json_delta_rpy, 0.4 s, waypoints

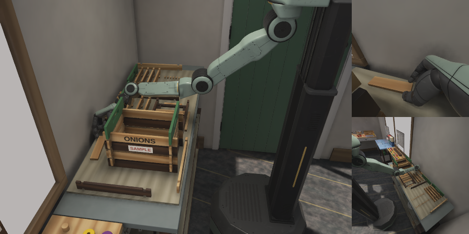R 842 195 32, 1 65 -76, 100 4 4, 17, tips 20 30 149, 20 80 151, 8 53 80, -13 46 71. Base. Camera 346 1273 948, 10 -81 -58, -99 -12 -1

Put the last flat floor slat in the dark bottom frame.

{"arm": {"position": {"x": -23.1, "y": 0.7, "z": 0.3}, "rotation": {"roll": -4.5, "pitch": -0.3, "yaw": 3.2}, "grip": 0.02, "thumb": {"thumb_x": 0.2, "thumb_y": 9.7, "thumb_z": -1.9}, "index": {"index_x": 1.1, "index_y": -10.3, "index_z": -2.3}, "middle": {"middle_x": -0.1, "middle_y": 0.0, "middle_z": 0.4}, "ring": {"ring_x": 0.0, "ring_y": 0.2, "ring_z": 0.4}}}
